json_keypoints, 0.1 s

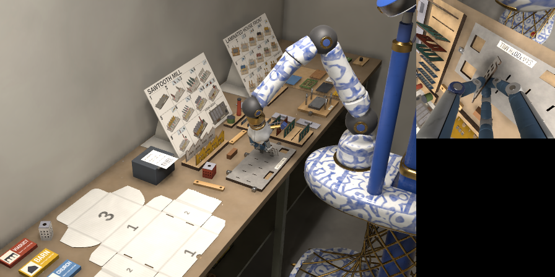R 381 115 49, 0 -45 -89, 0 89 -45, 0, tips 0 -9 147, 6 5 146, -6 5 146. Base. Camera -367 1712 1180, 45 -72 -53, -85 -53 -1
{"arm": {"points": [380.7, 168.9, 156.0, 380.6, 105.7, 53.5, 380.6, 123.6, 44.4], "thumb": [0.0, -8.6, 147.1], "index": [5.6, 5.1, 146.2], "middle": [-5.9, 5.0, 145.8]}, "base": [0.0, 0.0, 0.000]}

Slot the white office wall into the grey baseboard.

{"arm": {"points": [380.5, 168.9, 153.8, 380.6, 105.0, 51.7, 380.6, 124.5, 41.8], "thumb": [0.0, 7.0, 138.7], "index": [-9.3, -5.5, 136.0], "middle": [8.2, -5.8, 135.7]}, "base": [-0.1, -0.1, 0.000]}
